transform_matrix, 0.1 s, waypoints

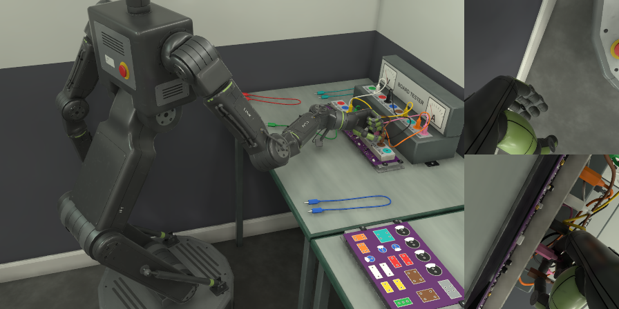R 589 -449 869, 22 -95 -21, 97 23 -3, 1, tips 18 35 107, 19 56 110, 6 46 63, -10 43 55, -22 42 51. L -162 304 438, -69 -32 -65, -40 -58 71, 36, tips 15 -21 124, 21 -72 126, 4 -73 125, -12 -73 122, -27 -75 109. Base. Camera -602 -1142 1668, 53 64 -55, 77 -64 -1
right matrix: -0.074 0.972 0.221 0.589 0.198 0.232 -0.953 -0.449 -0.977 -0.027 -0.209 0.869; gripper: 0.001; thumb: 0.018 0.035 0.107; index: 0.019 0.056 0.110; middle: 0.006 0.046 0.063; ring: -0.010 0.043 0.055; little: -0.022 0.042 0.051
left matrix: 0.608 -0.400 -0.686 -0.162 -0.746 -0.584 -0.320 0.304 -0.273 0.706 -0.653 0.438; gripper: 0.036; thumb: 0.015 -0.021 0.124; index: 0.021 -0.072 0.126; middle: 0.004 -0.073 0.125; ring: -0.012 -0.073 0.122; little: -0.027 -0.075 0.109
base: 0.000 0.000 0.000

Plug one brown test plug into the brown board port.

right matrix: -0.092 0.970 0.226 0.587 0.319 0.243 -0.916 -0.451 -0.943 -0.012 -0.332 0.862; gripper: 0.000; thumb: 0.022 0.061 0.087; index: 0.025 0.031 0.088; middle: 0.007 0.045 0.062; ring: -0.010 0.043 0.056; little: -0.021 0.041 0.051
left matrix: 0.604 -0.401 -0.689 -0.161 -0.750 -0.579 -0.320 0.304 -0.270 0.710 -0.650 0.439; gripper: 0.037; thumb: 0.015 -0.021 0.125; little: -0.027 -0.076 0.110
